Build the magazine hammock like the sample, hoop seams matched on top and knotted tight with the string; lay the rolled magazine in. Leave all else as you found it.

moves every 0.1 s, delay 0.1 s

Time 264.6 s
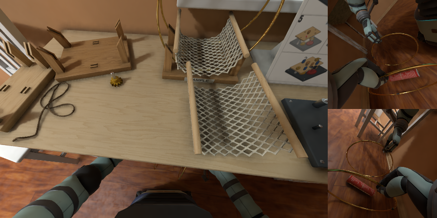C561 R542695272500600500427500568000t511540602i517543605m503541605e581616197 L494694291500600500400500500000t511459602i517457605m503457605e436611244 E500532

R498498500 L501497499
R497497501 L503497498
R496497503 L505497497
R494497504 L506497496500499500500
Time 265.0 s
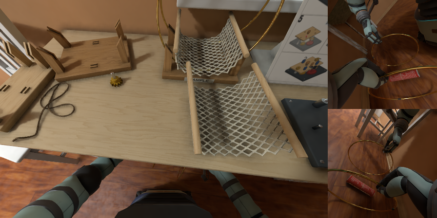C561 R541695272500600500427500568000t511540602i517543605m503541605e581616197 L495694291500600500400500500000t511459602i517457605m503456605e436611243 E500532

R492497504 L508497496
R491497504 L509497495500499500500
R490497505500501500500 L510496495
R490497506 L511496495500499499500
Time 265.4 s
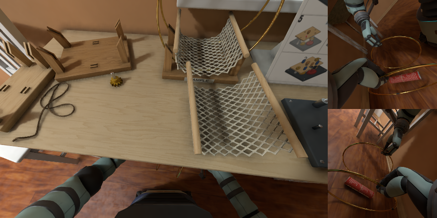C561 R538694274500600500427500568000t511540602i517543605m503541605e578617199 L498694289499600500400499499000t511459602i517457605m503457605e437611243 E500532

R490496506 L511496495
R490496505 L510497495500499500500
R492497504 L508497496
R493497503 L506497496
